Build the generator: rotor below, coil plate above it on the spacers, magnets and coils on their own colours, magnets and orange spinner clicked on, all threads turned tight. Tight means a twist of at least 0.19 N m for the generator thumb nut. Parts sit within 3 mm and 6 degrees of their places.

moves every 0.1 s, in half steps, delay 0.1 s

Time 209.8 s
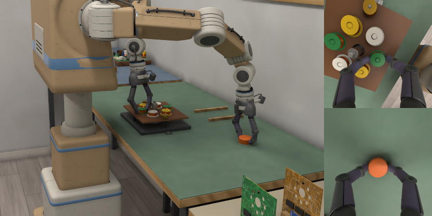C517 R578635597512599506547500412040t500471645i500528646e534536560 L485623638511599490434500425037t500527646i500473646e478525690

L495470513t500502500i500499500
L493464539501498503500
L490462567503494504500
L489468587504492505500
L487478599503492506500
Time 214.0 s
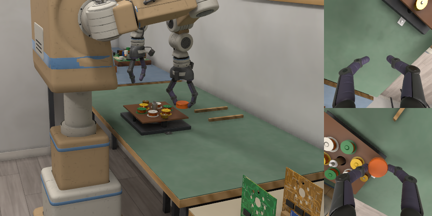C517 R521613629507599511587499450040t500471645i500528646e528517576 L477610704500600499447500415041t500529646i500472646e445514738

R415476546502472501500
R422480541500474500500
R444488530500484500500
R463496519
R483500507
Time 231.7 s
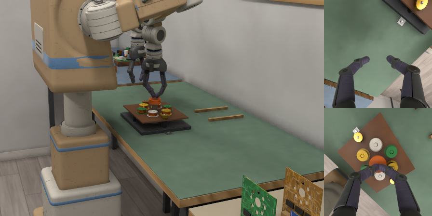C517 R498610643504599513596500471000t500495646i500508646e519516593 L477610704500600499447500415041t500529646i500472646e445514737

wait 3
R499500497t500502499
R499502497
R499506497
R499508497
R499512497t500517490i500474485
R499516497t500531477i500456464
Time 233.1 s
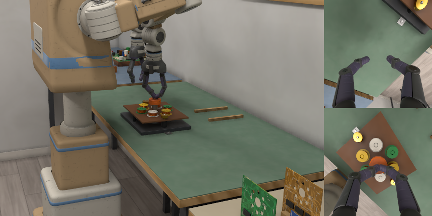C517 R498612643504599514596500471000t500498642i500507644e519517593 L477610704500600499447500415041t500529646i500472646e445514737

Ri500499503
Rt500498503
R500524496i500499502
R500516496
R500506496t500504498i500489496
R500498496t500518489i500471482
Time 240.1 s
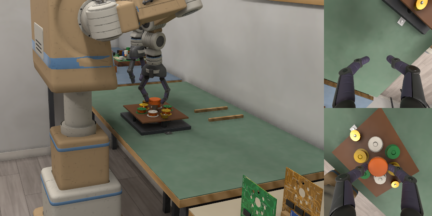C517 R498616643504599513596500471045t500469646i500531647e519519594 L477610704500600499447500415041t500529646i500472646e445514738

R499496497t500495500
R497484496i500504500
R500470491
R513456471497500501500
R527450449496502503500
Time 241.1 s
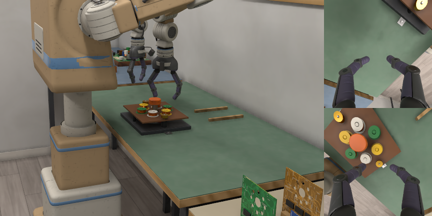C517 R510606621503600508595500468057t500463646i500537647e529512570 L477610704500600499447499415041t500529646i500472646e445514738

R545500409494504503500e515492415
R545500409492504503500e508492419
R547498409493504501500
R545502413493504501500
R539508421493504501500
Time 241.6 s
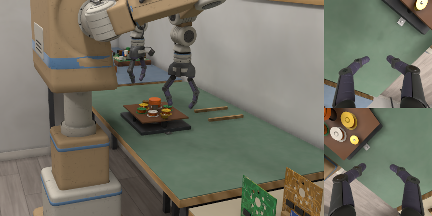C517 R523606597501600503593500464057t500463646i500537647e531511546 L477610704500600499447500415041t500529646i500472646e445514738

R527514444
R512516472
R503512490
hold
hold
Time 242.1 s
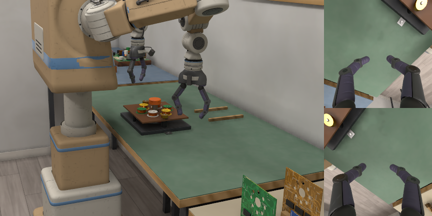C517 R528610586500600500593500463057t500463646i500537647e532514540 L477610704500600499447500415041t500529646i500472646e445514738

R498496499
hold
hold
hold
hold
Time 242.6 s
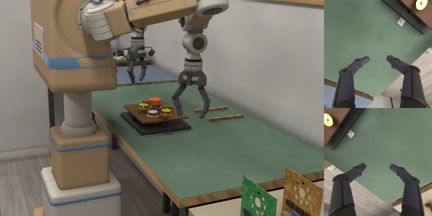C517 R528610586500600500593500463057t500463646i500537647e532514540 L477610704500600499447500415041t500529646i500472646e445514738

hold
hold
hold
hold
hold
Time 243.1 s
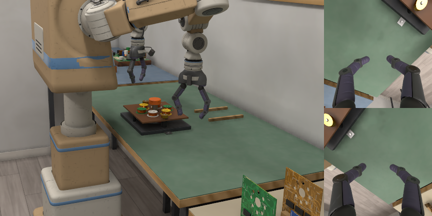C517 R528610586500600500593500463057t500463646i500537647e532514540 L477610704500600499447500415041t500529646i500472646e445514738

done
